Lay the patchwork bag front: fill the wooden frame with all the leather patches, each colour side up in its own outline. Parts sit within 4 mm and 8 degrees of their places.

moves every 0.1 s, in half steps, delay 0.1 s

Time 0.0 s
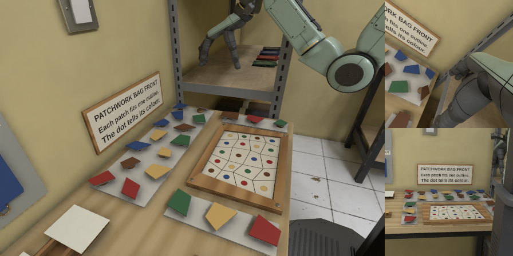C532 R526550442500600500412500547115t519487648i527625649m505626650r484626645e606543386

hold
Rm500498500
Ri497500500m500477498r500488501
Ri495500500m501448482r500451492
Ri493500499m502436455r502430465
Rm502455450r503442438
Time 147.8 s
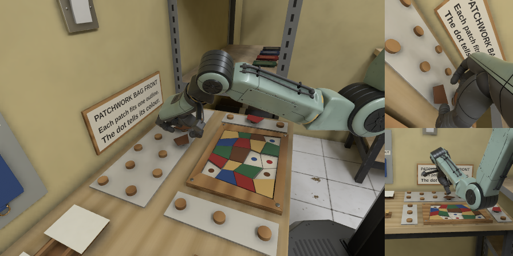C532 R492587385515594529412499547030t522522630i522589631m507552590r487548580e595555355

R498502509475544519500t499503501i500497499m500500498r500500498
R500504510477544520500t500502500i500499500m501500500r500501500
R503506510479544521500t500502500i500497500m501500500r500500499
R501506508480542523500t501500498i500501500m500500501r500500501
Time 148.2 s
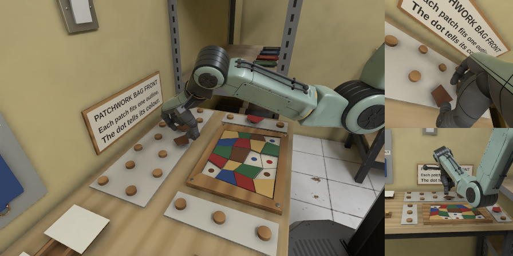C532 R492588386506599508433498574026t522525630i522587630m508552589r487549579e594555357

R500506507485540523500
R501506506488532519500
R500504503493520512500
R502502501498510506500
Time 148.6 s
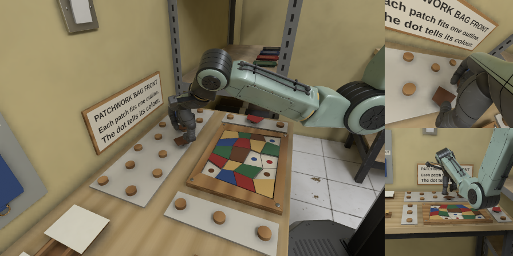C532 R491590387492600498454498589027t522524628i522588630m508552589r487548579e596556357

hold
hold
hold
R500510500
R500518497
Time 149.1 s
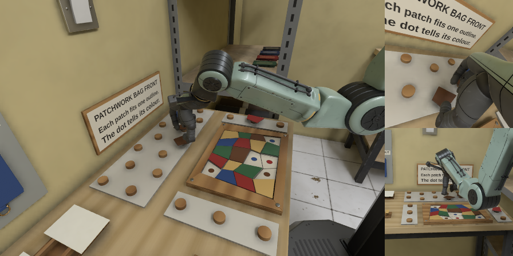C532 R491590387492600498454498589027t522524628i522588630m508552589r487548579e597556357

R501520498
R501516498
R501514498500500503500
R500512500
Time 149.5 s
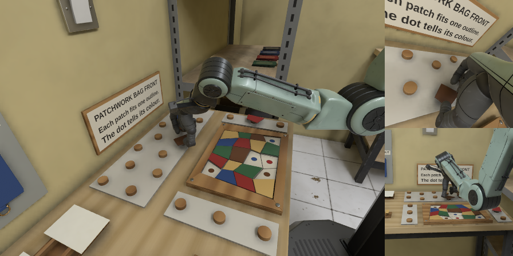C532 R492594386492600499454497589027t522524628i522588630m508552589r487548579e598556356

R500508500
R498504499t500501500i500498500
Rt500505500i500495500
R500502500
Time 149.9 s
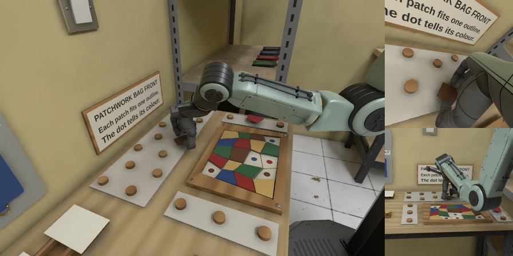C532 R492596386491600499454497589025t522526628i522586630m508552589r487548580e599556356

Rt500504500i501495500
Rt500499500i500499500
Rt500501499i500497499m500500499r500500499
R500500500t501505499i501495498m500500496r500500496
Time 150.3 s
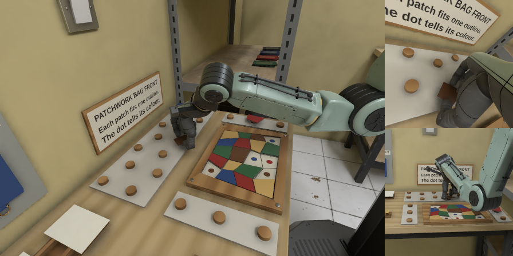C532 R492596386491600499454497589022t522527629i523584630m508552589r487548579e599556356

Rt501507498i501493497
Rm500500496r500500496
R500496500t500508498i501492498m500500496r500500497
R500492500m500500496r500500497
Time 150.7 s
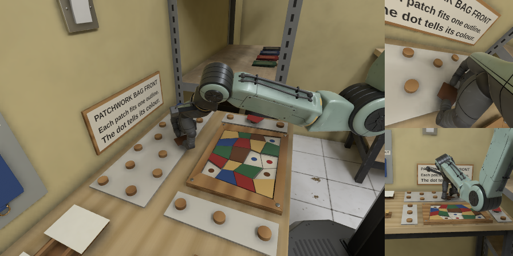C532 R492595386491600499454497589022t523527629i523584630m508553584r487549574e599556356

R500486500m500500496r500501497
R501480498500498500500
R506478492498494499500i501492497m500500496r500501497
R513480480498488499500
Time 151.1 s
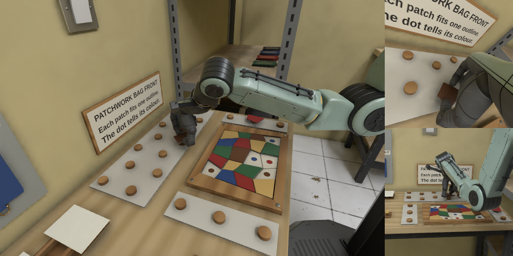C532 R492592386492600498452498588022t523527629i522584631m508553579r487550571e599556356

R529488456500476500500m500501497r500501497
R545494431501464498500
R553500417500456500500
R555504411500454500500m500501499r500501499
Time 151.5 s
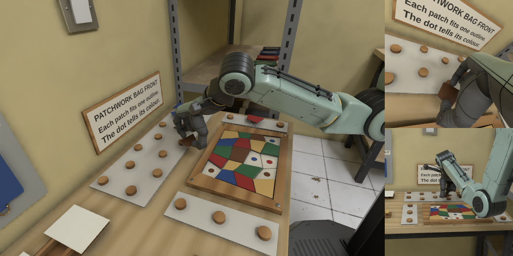C532 R501590372492600497432497573022t523527629i522584631m508554576r487551568e611560354

R556512414498454499500
R547516423498458499500
R534520446498470499500
R520522467497482500500
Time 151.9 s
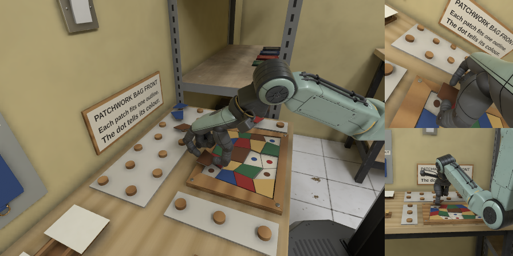C532 R511593356494600495414497551023t523527629i522584631m508554576r487551567e624562353

R509514485
R504506495
hold
hold
R498502499
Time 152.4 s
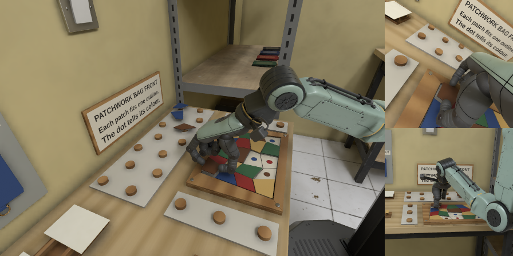C532 R512595354494600494412498548023t523527629i522584631m508554576r487551567e627563353

R498506496500500497500
R498506496
R498504499500500500500
hold
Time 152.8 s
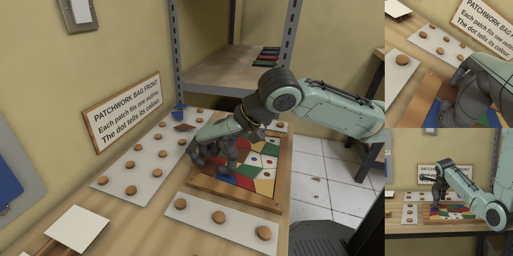C532 R512596353495600494412499548023t523527629i522584631m508554576r487551567e626563353

R502502501
hold
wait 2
R500498500t500506498i501494498
Rt500502499i500498499
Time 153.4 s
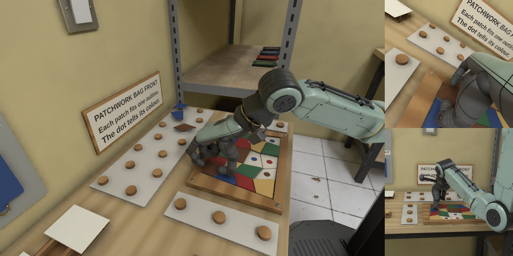C532 R512596353495600494412499548023t523527629i522584631m508554576r487551567e626563353

Rt500499500i500501500
hold
Rt500498500i500501500
Rt500497500i500504500m500499504r500498504
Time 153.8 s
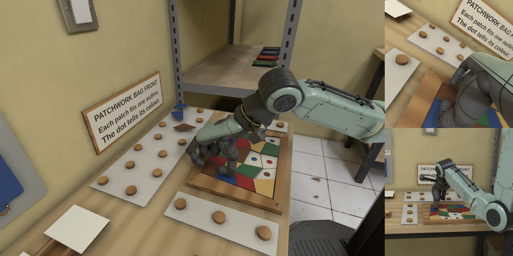C532 R512596353495600494412499548024t523527629i522584631m508554576r487551567e626563353

Rt499496500i499505500m500499507r500497507
Rm500500507r500497508
Rm500500507r500499507
Ri500501499m500499506r500500505
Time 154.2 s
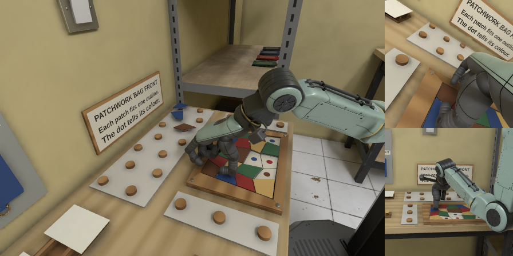C532 R512596353495600494412499548030t522522629i522589631m508554583r487548575e626563353

Rm500499505
R500496500r500500502
R500490500
R500486500m500500501
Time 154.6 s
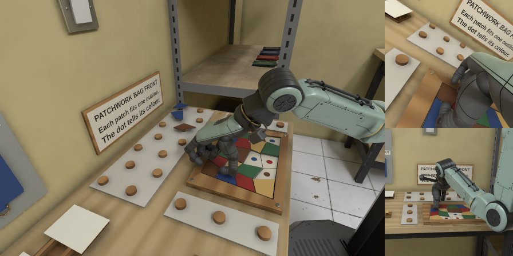C532 R512595353495600494412499548030t522522629i522590630m508553589r487548579e626563353

R500482500500502500500t500502499i500498500
R498482509499508502500t500502500
R493486522497518500500t500504500i500496500m500500498r500500498
R486488545493536502500t500501500i500500501m501500500r500501500
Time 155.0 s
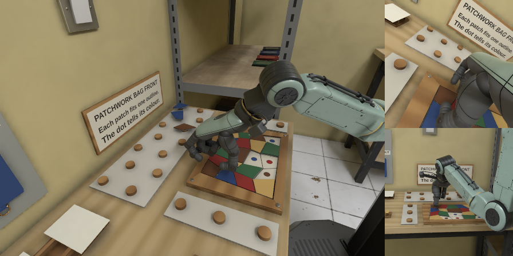C532 R512592355494600493414498552027t522524629i522588630m508553589r487548580e624562353

R478490564490552503500i500501500m500500501r500500501
R476492577489564504500i500501500m500500501r500500501
R474492583490570507500
R474494586490572510500
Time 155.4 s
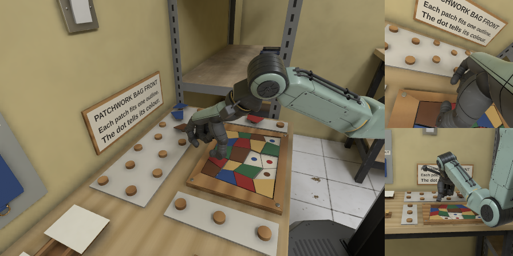C532 R506589371486598489448502585026t522525629i522588630m508553590r487548580e615561354

R474496586491572511500
R473496585494572511500
R471498584496574512500
R471500584497574513500
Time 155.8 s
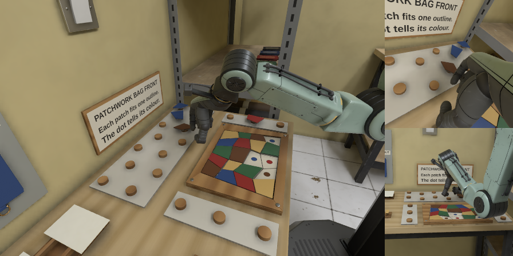C532 R499589390472596494500506600026t522525629i522588630m508553590r487548580e602558357

R474502583500572513500
R472502582500572513500
R472502579503572512500
R474504573504566511500
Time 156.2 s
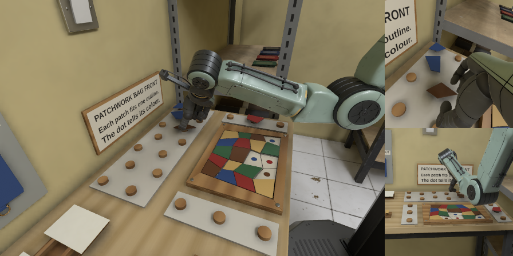C532 R494589407464593509546509588026t522525629i522588630m508553590r487548580e585550361

R477504566504560511500
R479504557505554509500
R483504548505544506500
R484504541505536506500
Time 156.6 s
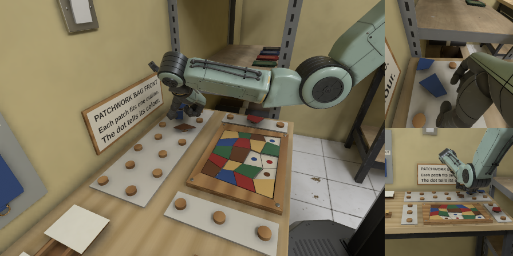C532 R489590422466590528579511561026t522525629i522588630m508553590r487548580e569538367

R485506539504534505500
R488508531502528504500
R491510521503520502500
R496508512502512501500
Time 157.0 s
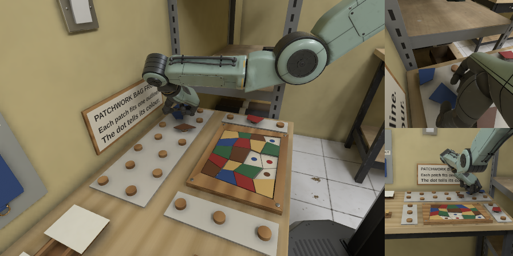C532 R486592430471587539591512540026t522525629i522588630m508553590r487548580e558526372

hold
hold
hold
R498508499
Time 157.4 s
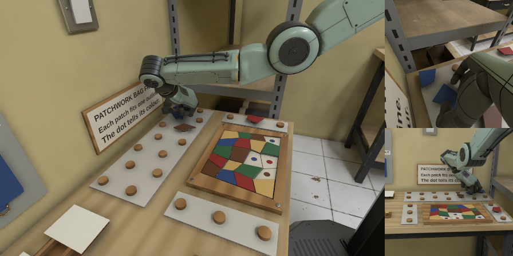C532 R486592431472587540592512538026t522525629i522588630m508553590r487548580e557525373

R500516497
R500516497
R500514497500498500500
R500510500
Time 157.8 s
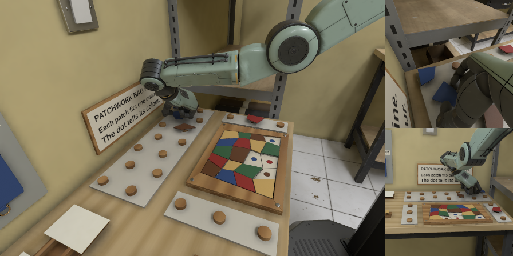C532 R485596431471587540591512539026t522525629i522588630m508553590r487548580e556524373

R500508500t500502500i500498500
Rt501505500i501495500
hold
Rt500504500i500495500
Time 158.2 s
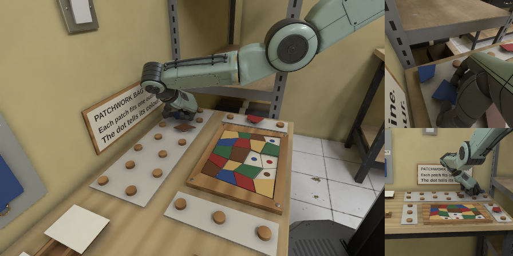C532 R485597431471587540591512539022t522528629i523585630m508553590r487548580e556523373

R503500500t500499500i500499500
Rt500501499i500497499m500500498r500500498
Rt501505498i501495498m500499496r500500496
Rt500506498i501494498
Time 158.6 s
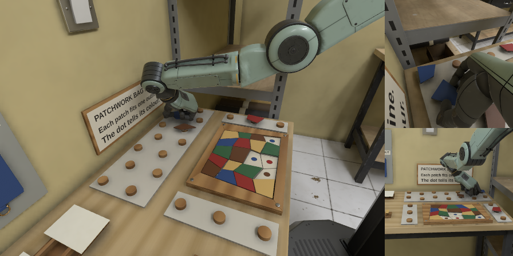C532 R486597430471587540591512539020t522528629i523583630m508552587r487548578e556524373

Rt500508498i501493498m500500496r500500496
R500494500t500507498m500500496r500500497
R500488500t500504499i500496500m500500496r500500497
R500480500i500498500m500500496r500501497
